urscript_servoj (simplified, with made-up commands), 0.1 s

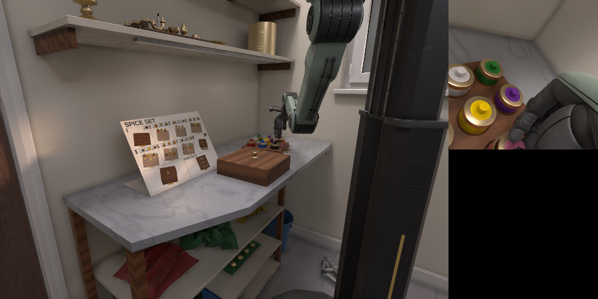R joints 87 35 73 4 -70 -5, 150 -725 92, 2 -2 -100, 14 -99 2, 6, tips 19 41 148, 31 65 150, 8 68 150, -14 52 67. Torso joints 665. Base. Camera 260 738 402, 15 -95 -27, -99 -15 0
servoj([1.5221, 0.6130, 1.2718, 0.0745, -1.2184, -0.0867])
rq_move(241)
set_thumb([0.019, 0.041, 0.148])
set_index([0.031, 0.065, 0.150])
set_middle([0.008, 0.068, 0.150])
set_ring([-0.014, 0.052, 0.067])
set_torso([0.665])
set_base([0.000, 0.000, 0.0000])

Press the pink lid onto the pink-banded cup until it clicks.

servoj([1.5217, 0.6102, 1.2479, 0.0789, -1.1910, -0.0868])
rq_move(255)
set_thumb([0.018, 0.048, 0.146])
set_index([0.030, 0.062, 0.149])
set_middle([0.007, 0.062, 0.148])
